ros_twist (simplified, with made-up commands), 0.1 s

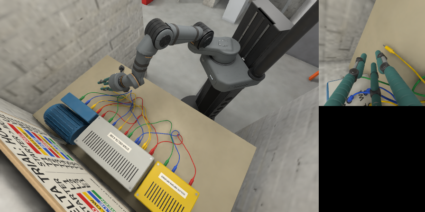R 779 -59 87, 68 -46 -57, -72 -56 -41, 30. Base. Camera 586 518 831, -13 -43 -90, -97 25 3

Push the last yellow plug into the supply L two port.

twist: {linear: {x: -0.008, y: -0.024, z: -0.032}, angular: {x: 0.00, y: 0.00, z: 0.00}}
gripper: {position: 0.030}
cmd_vel: {linear: {x: 0.000, y: 0.000}, angular: {z: 0.00}}
